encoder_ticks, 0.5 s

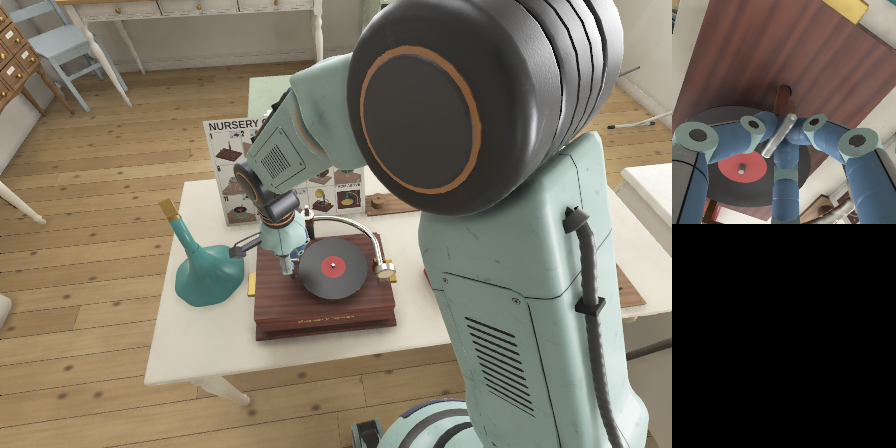R joints -33 26 109 -5 41 38, 386 251 173, -1 -1 -100, 100 -3 -1, 3, tips 0 -13 146, 5 5 144, -6 5 143. Torso joints 304. Base. Head -8 54. Camera 43 200 759, 58 -8 -81, -14 -99 0
1677,2346,3289,1990,2512,2483,3,0,-13,146,5,5,144,-6,5,143,304,0,0,2048,1956,2662

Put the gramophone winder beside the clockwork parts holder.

1748,2213,3290,2007,2639,2393,10,0,7,134,-16,-9,127,13,-8,128,304,0,0,2048,1954,2662
